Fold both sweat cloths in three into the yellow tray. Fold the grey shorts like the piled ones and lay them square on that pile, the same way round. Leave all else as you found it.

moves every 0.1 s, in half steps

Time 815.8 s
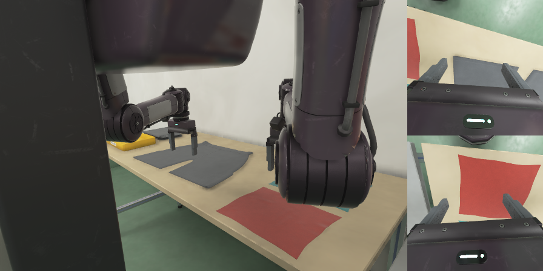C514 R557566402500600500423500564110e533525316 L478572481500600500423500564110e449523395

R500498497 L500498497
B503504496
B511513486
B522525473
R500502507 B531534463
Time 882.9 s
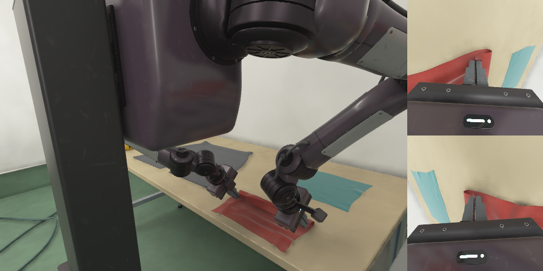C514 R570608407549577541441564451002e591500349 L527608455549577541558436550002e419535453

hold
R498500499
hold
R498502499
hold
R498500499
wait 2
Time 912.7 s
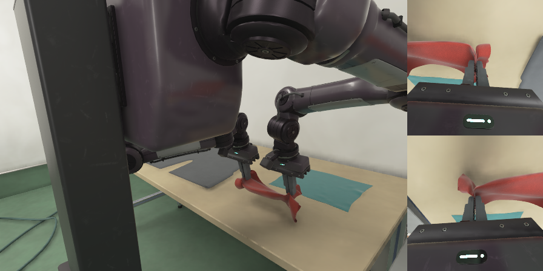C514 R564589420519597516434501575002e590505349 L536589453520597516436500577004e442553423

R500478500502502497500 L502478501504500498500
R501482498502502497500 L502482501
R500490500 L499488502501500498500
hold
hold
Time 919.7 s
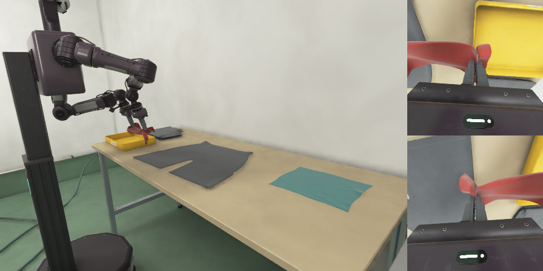C514 R408574610521596517435501576002e433491538 L380574643521596517437500577004e285540616

L500498497 B500550500
B500548499
B500545499
B500542500
B500540500
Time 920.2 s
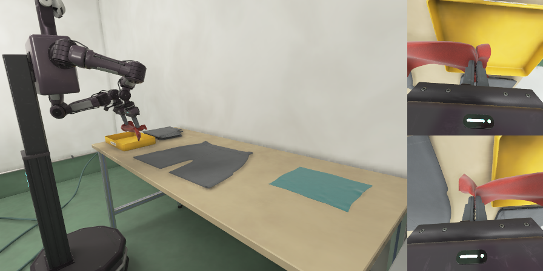C514 R393574628521596517435501576002e417491558 L365574661521596517437500577004e269540636

B500537500
B500534500
B500530500
B500527499
B500524500
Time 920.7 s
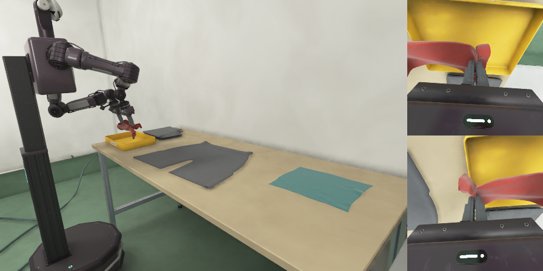C514 R381574644521596517435501576002e405491571 L353574677521596517437500577004e258540650

B500521500
B500518500
B500515500
B500511500
B500507500
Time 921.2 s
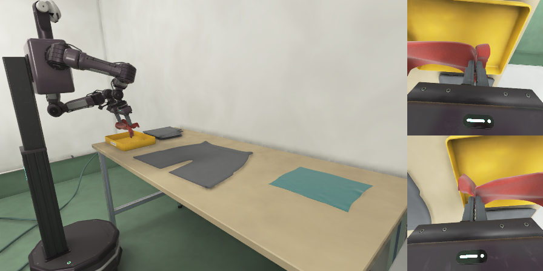C514 R375574651521596517435501576002e399491579 L347574684521596517437500577004e252540657

hold
hold
hold
hold
hold
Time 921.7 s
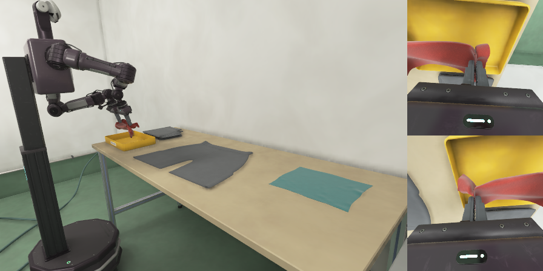C514 R375574651521596517435500576002e399491579 L347574684521596517437500577004e251540658

hold
R501498506 L501498506
R507498510 L507498510501500498500
R509498514 L511500513
R509500514 L509500514
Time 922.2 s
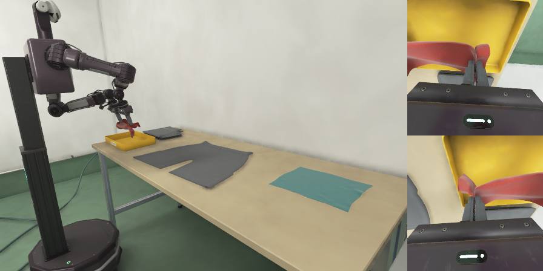C514 R376574653521596517435501576002e399491580 L348574686521596518437500577004e253541657

R510500517 L511498515
R510500517 L510500517
R511500518 L511500518
R513500519503498500500 L511500518
R513500519 L513500519
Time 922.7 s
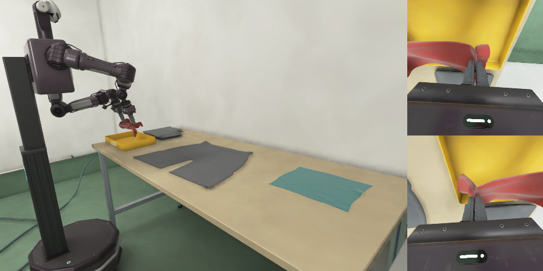C514 R379574659521596518435500576002e398490583 L352574691521596518437500577004e258541656

R513502519 L514502518
R513502519 L515502521500498500500
R515504521 L512504521
R515504521 L513504519
R515504521 L516502519
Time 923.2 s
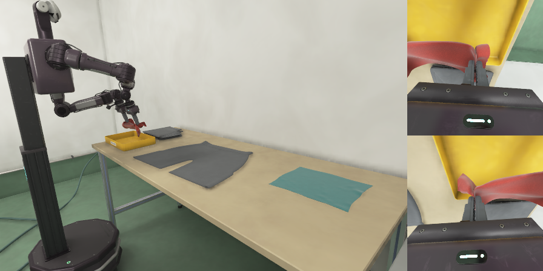C514 R383575664521596518435500576002e397491586 L355576697521596517436500577004e264541655

R515504521 L516504519
R515504521 L516506519
R515506521 L516506519
R516506519 L514506518
R516510519500498500500 L516508519
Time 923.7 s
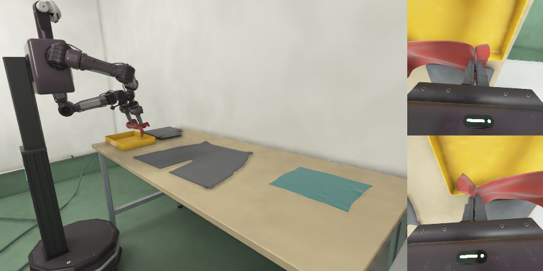C514 R389578671521596518435500576002e395491590 L361578703521596517436500577004e271541655

R517512520e489498522 L517510520
R519516519e488498523 L519516519
R520520520 L519518519
R517522517 L517522517
R514524515 L515524516
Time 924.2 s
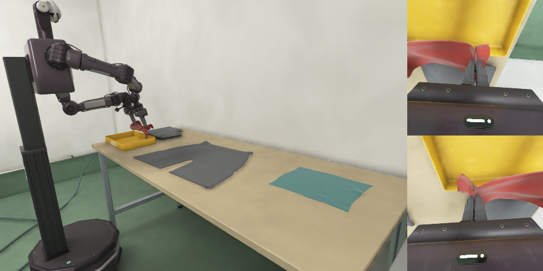C514 R394583677520596518434500575002e392491594 L366583709521596518436500577004e278539654

R512524511 L509524512
R507526508 L507524508
R502526501500498500500 L503524502
R495526496 L497526498
R493526492 L492528494499500502500
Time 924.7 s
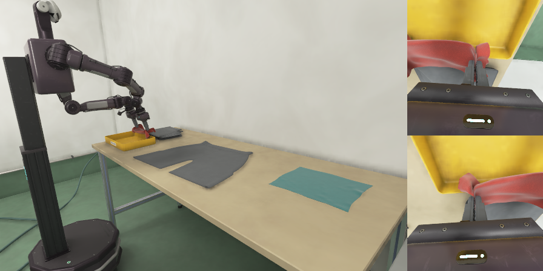C514 R396591679520596518433500575002e389495597 L368590711521596518436500577004e281539652

R490528490499500502500 L492528491
R490528490498498503500 L492526491499500502500
R490526490496498502500 L489526492498500503500
R487524488495500504500 L489524492496500505500
R487520488496500505500 L488522489496500505500
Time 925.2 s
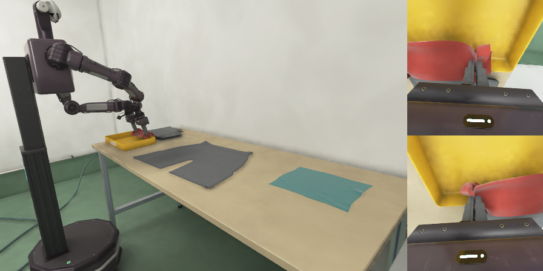C514 R393598676518597515433500574002e386499598 L366598709518597515436500577004e281539651

R485518487496498505500 L487518488495500504500
R485518487496498505500 L485518487495500504500
R485518487496500505500 L485518487496500505500
R485516487495500504500 L485516489496500505500
R485514487 L487516491496500505500
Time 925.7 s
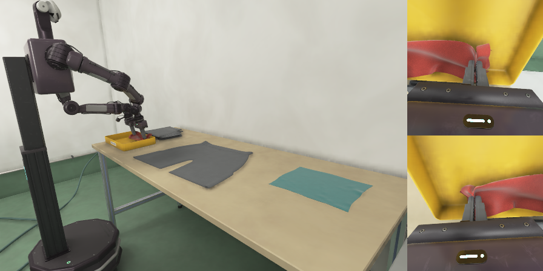C514 R390603674514598513432500574002e384501598 L363603706514598512436500577004e280539650

R487514488498498503500e493502510 L488514489496500505500
R488512489496498505500 L488512489498500503500
R490510490496500505500 L489512492498500503500
R488510489496500505500 L492510491498500503500
R490508490 L493508492498500503500
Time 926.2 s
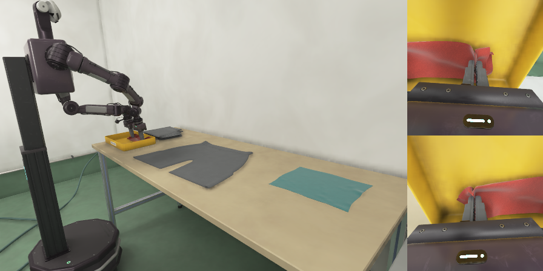C514 R387608671509599509432500573002e382502599 L360608704510599509436500577004e280539650

R494504495499500502500 L495504494
R498500496 L497500498
hold
hold
hold
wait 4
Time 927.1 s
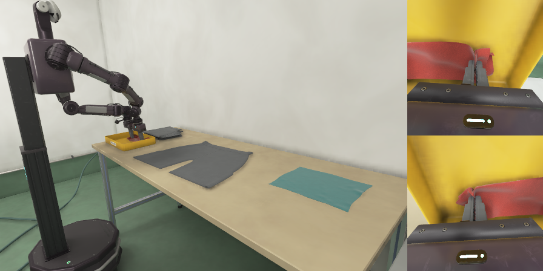C514 R386608670508599508432500573002e382503599 L359608703509599508436500577004e280539650

R498500496499500502500 L497500498499500502500
R498502496496500502500 L497504498498500503500
R497506498496500502500 L498506499496500505500
R497506498496500505500 L500506497495500504500
R498506496496500505500 L498506499495500504500
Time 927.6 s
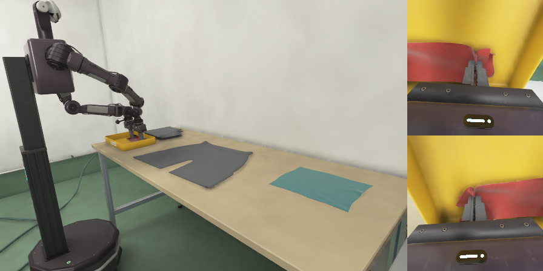C514 R386609670505600505432500573002e380503602 L359610703506600505436500577004e282538651

R498506496496500502500 L497504498498500503500
L497504498
R498504496499500502500
hold
R498502496
hold
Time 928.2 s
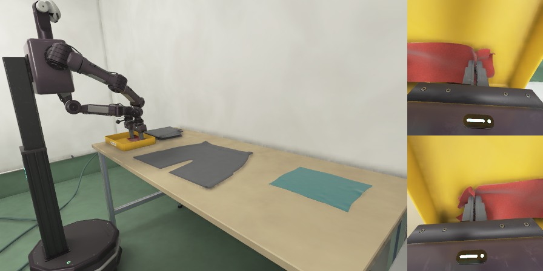C514 R386610670504600504432500573002e378503603 L359610703505600504436500577004e283538652

R498502496500500500510 L497502498499500502510
R498502496500500500508 L497502498499500502506
hold
hold
hold
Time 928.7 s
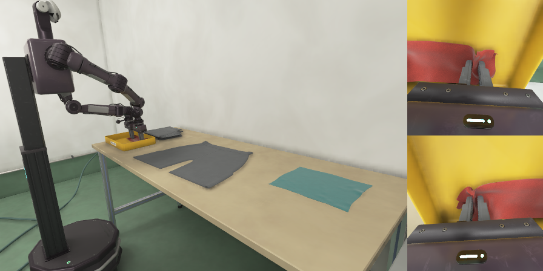C514 R386610670504600504432500573010e378503603 L359610703504600504436500577013e283538652

R498502496500500500497
hold
R498500496500500500505
hold
L498502499
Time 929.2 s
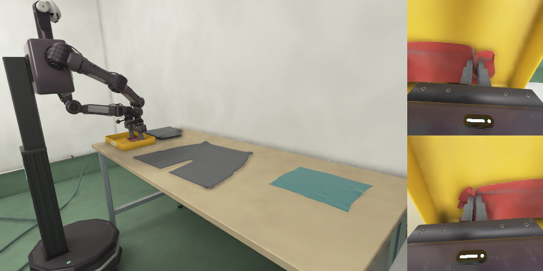C514 R386610670505600504432500573004e378503603 L359610703504600504436500577010e283538652

hold
hold
R500502497500500500507 L498502499501498498506
R501502496 L496502499
R503502492500500500506 L493502502500500500512
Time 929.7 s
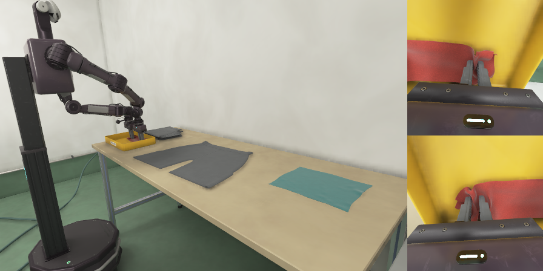C514 R386610670504600504431500573020e378503603 L359610703505600504436500577012e283538652

R504502491 L494502505
R504502491500500500507 L494502505500500500508
R505502489 L492502504
R505500489500500500506 L492502504500500500507
R506500492 L492502504
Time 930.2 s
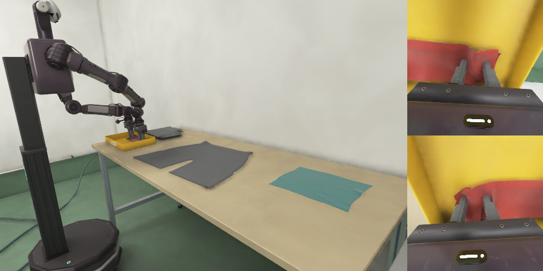C514 R387610668504600504431500573033e380503602 L358610705505600504436500577033e283538652

R506500492500500500506 L492502504500500500506
R504500491 L492502504
R503500492500500500504 L492502504500500500503
R503500492 L492502504
R504500491 L492502504
